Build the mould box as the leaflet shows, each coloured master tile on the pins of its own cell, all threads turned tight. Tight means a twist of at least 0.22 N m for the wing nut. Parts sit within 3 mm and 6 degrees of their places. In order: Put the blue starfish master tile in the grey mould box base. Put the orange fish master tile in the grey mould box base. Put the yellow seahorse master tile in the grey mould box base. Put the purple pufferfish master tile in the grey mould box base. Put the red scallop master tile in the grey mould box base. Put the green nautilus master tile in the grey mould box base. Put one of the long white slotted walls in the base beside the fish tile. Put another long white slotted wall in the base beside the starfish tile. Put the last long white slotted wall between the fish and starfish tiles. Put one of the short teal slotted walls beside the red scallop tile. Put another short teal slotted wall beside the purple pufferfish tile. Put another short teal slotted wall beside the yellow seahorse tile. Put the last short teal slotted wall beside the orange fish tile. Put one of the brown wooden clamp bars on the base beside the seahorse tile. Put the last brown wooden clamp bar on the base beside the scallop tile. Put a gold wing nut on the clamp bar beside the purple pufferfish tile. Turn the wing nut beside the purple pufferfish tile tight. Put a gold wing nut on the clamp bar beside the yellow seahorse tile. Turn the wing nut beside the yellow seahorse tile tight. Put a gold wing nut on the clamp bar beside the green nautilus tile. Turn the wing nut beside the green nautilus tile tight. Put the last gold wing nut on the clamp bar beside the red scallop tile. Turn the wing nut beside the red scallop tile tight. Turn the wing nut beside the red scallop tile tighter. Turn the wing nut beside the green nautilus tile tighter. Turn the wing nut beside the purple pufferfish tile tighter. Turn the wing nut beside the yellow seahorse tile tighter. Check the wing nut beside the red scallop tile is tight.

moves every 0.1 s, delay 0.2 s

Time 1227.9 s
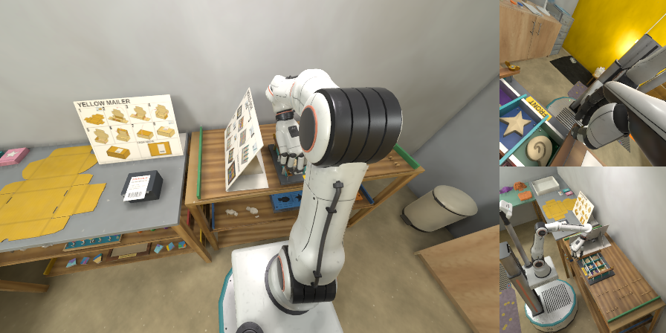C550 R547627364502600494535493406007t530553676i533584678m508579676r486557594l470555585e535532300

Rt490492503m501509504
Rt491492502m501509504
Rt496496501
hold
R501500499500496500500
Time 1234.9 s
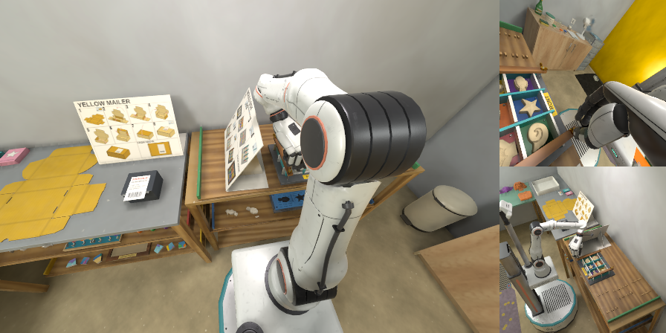C550 R547623365503600495568494427013t521549677i533584678m509584678r486557594l469555584e533529291

R505493500
R511487500
R523488502
R535492504500498500500
R545495505500493500500
R549498505501486499500
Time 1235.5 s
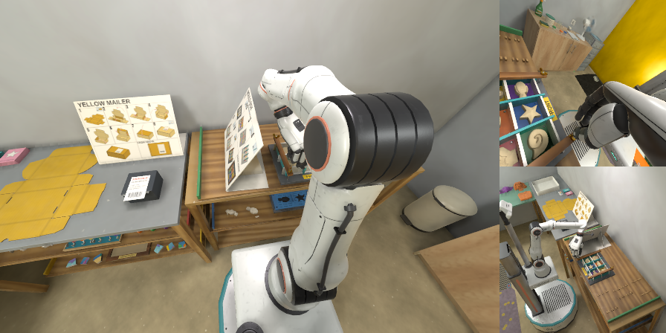C549 R552620365503600495568494427013t521549677i533584678m509584678r486557594l469555584e534529290

R541499504501476499500
R528499502501469499500
R518498501501466498500
R513499501501465498500
R510499500501466498500
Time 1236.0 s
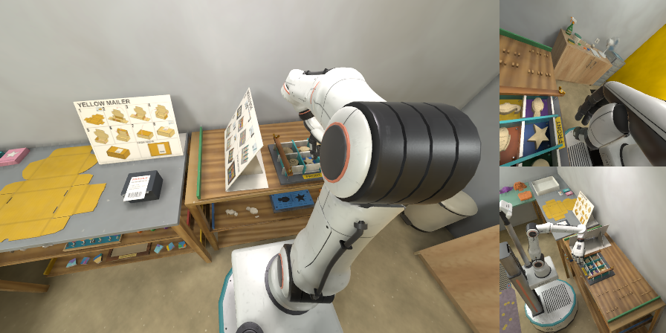C550 R574619368503600497589496454013t521549677i533584678m509584678r486557594l469555584e537527282

R509499500502466499500
R510499500502465499500
R510499500501465499500
R510499500501466500500
R510500500502467500500
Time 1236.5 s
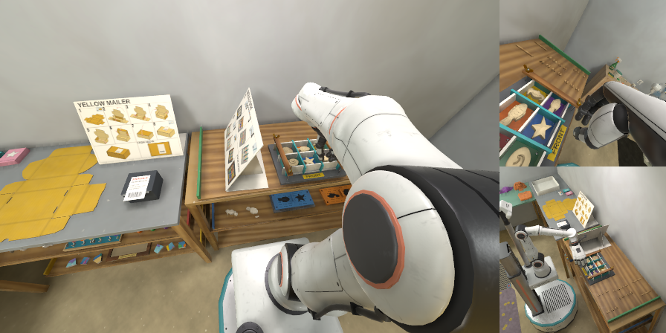C549 R580619369505600500598495519013t521549677i533584678m509584678r486557594l469555584e536527260

R508499500502472500500
R507498500502477500500
R507499501502479500500
R506499500502481500500
R506499500502482500500
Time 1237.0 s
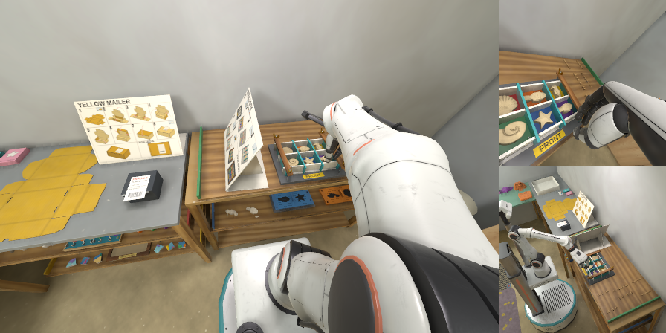C549 R585619370503600501575497566013t521549677i533584678m509584678r486557594l469555584e529529248

R506499500502483500500
R505500501501484500500
R505500501501484500500
R506500501501483500500
R506499501501483500500
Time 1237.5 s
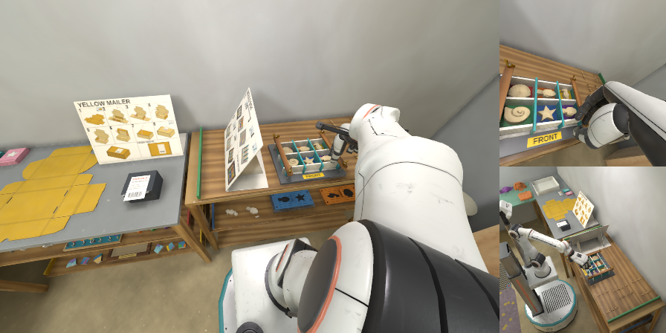C549 R588619370502600504545496589013t521549677i533584678m509584678r486557594l469555584e525529251

R506499501500483501500
R506500501500480501500
R507500501501477501500
R508500501501477501500
R508500501500477501500
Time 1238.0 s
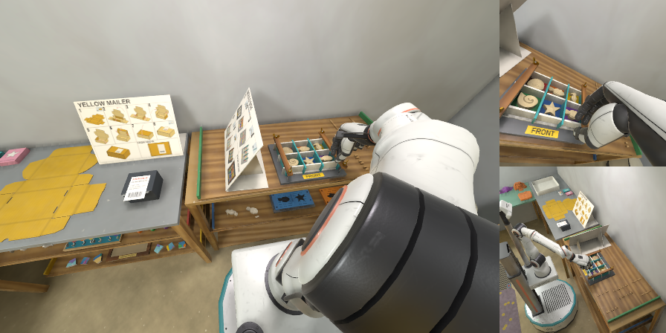C549 R591619371500600505511495599013t521549677i533584678m509584678r486557594l469555584e527528259

R507501501500480501500
R505501501500485501500
R503500500499491500500
R501500500499496500500
hold
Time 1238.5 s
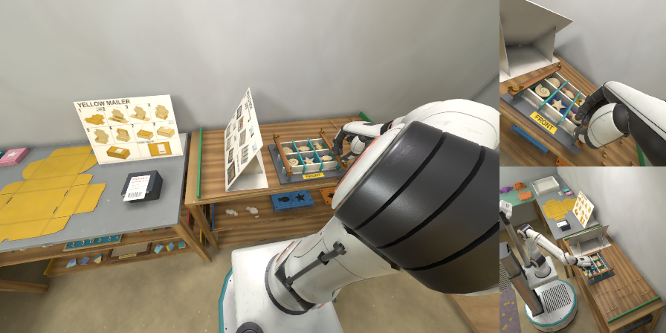C549 R595619371498600506473494596013t521549677i533584678m509584678r486557594l469555584e537526270

hold
hold
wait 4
R499499499 B500498500
B501489500
R500500500 B503477500
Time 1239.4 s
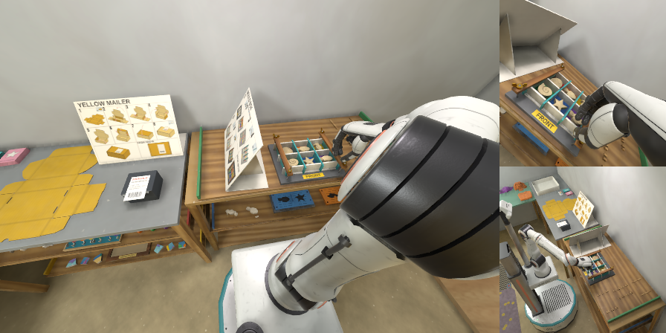C549 R595619371498600505469495595013t521549677i533584678m509584678r486557594l469555584e539526272

B503471500
B502478500
hold
hold
hold
